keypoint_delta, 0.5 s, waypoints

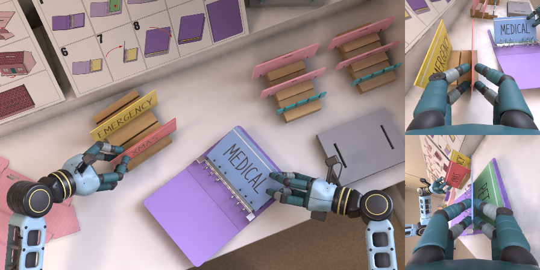R 167 1260 233, -91 30 30, 39 86 32, 0, tips 19 -7 130, 19 6 130, -19 6 131, -19 -7 130. L -176 1226 279, 66 58 48, 58 2 -82, 6, tips 19 11 131, 19 -11 131, -19 -12 131, -19 11 130. Base. Camera 1310, 1 96 26, 100 -1 0

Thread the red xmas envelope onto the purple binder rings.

R500500500495489496505511504t500493500i500508500m500509500r500492500 L500500500497500505504500495t500496500i500504500m500505501r500494500 B500500500
